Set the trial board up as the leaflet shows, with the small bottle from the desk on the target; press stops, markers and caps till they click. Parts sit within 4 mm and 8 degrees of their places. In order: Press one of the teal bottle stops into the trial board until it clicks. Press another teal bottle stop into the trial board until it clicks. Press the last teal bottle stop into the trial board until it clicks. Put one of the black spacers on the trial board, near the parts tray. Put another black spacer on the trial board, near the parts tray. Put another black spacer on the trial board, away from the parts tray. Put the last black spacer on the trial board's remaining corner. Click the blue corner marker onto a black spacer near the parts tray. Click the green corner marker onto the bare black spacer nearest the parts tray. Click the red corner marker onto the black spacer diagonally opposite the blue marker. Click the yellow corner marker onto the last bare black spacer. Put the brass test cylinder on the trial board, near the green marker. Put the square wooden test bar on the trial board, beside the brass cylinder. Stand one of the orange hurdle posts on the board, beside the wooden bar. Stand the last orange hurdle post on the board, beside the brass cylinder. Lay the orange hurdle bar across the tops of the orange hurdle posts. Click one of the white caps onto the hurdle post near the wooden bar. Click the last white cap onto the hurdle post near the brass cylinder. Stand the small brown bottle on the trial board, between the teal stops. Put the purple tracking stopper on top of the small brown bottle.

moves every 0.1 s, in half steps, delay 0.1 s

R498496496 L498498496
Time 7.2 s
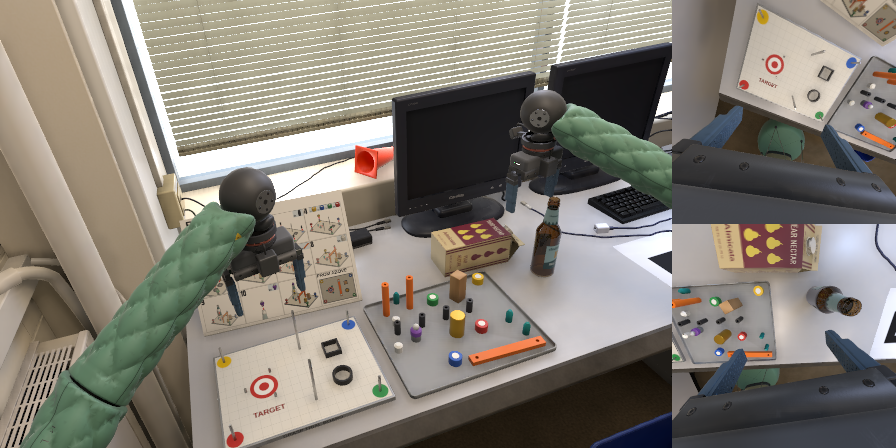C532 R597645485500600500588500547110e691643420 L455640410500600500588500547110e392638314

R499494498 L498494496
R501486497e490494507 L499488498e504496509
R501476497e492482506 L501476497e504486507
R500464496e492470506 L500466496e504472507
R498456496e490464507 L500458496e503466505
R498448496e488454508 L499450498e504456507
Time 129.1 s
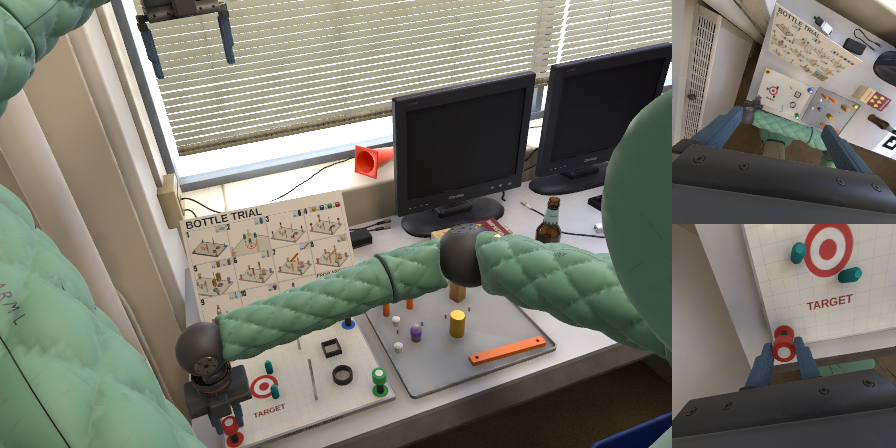C532 R428698386499600501594500534029e548632422 L434545451500600500588500547110e410526331

R504502498
R504498498500500500514
hold
hold
hold
R502492499
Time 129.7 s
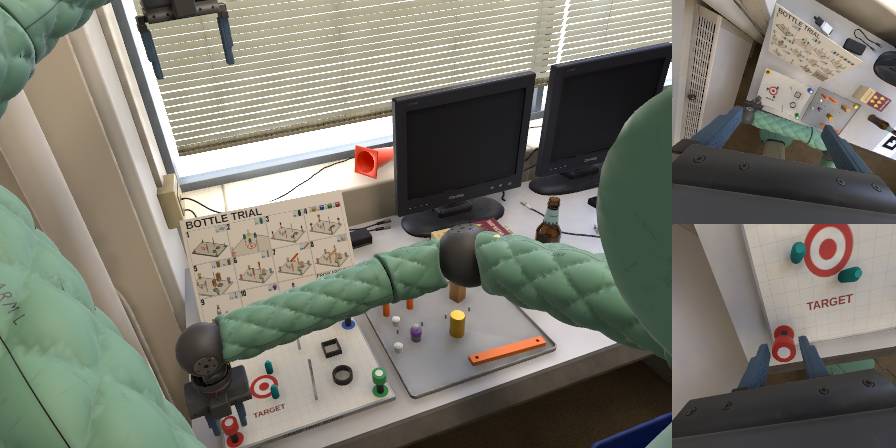C532 R428698386500600501594500534043e549632422 L434545451500600500588500547110e410526331

R502478499
R502460499
R504430500e493466508
R508408503
R523396515
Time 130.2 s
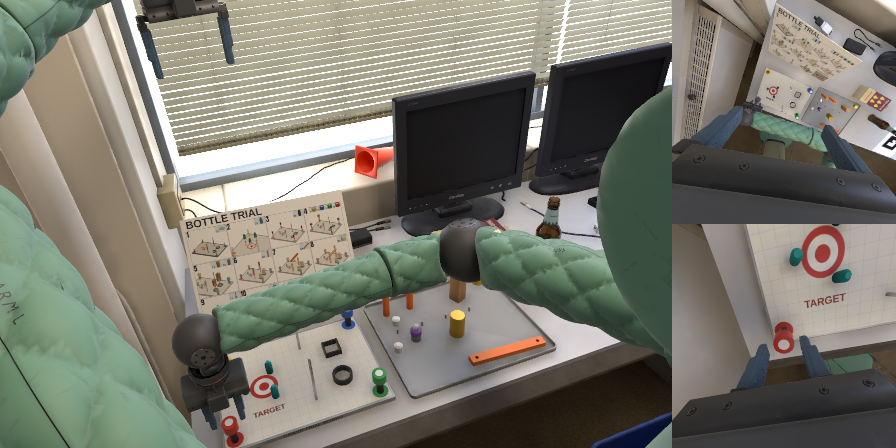C532 R428688387500600501594500534043e549625425 L434545451500600500588500547110e410525331

R543404528
R565426546e558468536
R583456559e577480537
R590484564e589496534
R591496566e593502529
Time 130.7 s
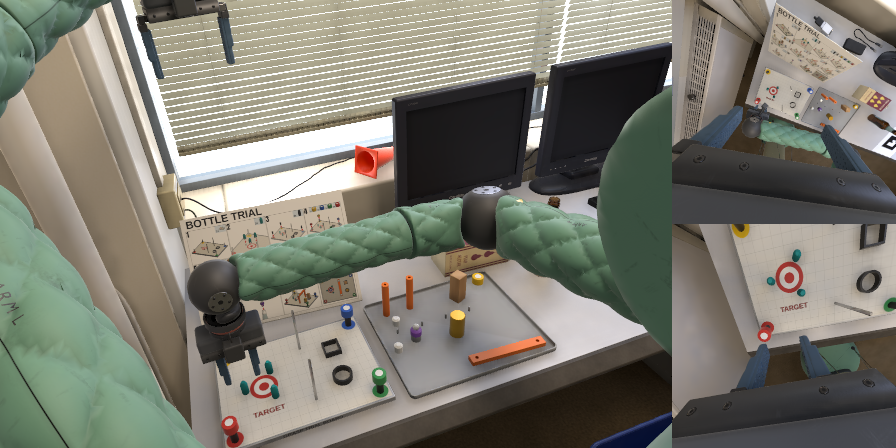C532 R440670396499600501594500534043e561618433 L434545451500600500588500547110e410526331

R591504566e593504525
R594506567e596504521
R595506569e598504518
R594504567e594502513
R597504568e595498511
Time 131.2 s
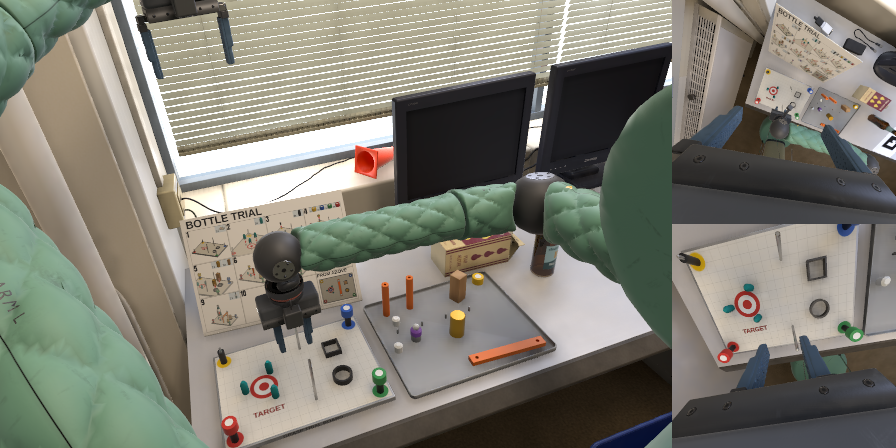C532 R464671413499600501594500534043e588617440 L434545451500600500588500547110e410526331

R594506567
R591506566
R591506566
R595504569e589498495
R593504565e584492494
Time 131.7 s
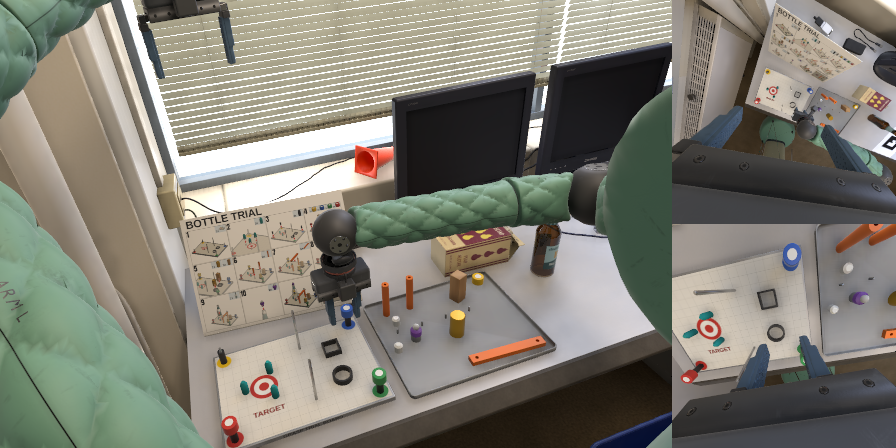C532 R491674433499600501594501534043e620616441 L434545451500600500588500547110e410526331

R594504567e580492491
R594506567499500498503e577496488
R591506566e573498486
R591506566e572496484
R589504565e565494483
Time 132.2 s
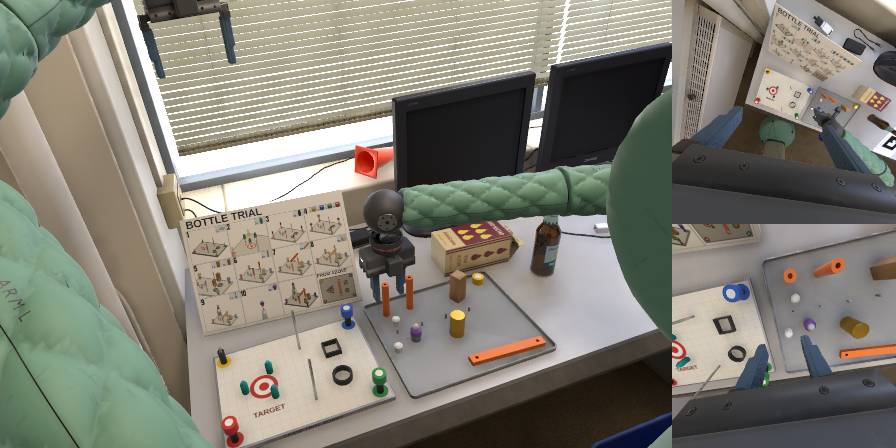C532 R513675450500600500594500534046e639613438 L435545451500600500588500547110e410526331

R589502565e563494482
R591502566e560492481
R590504564
R591504566
R590506564
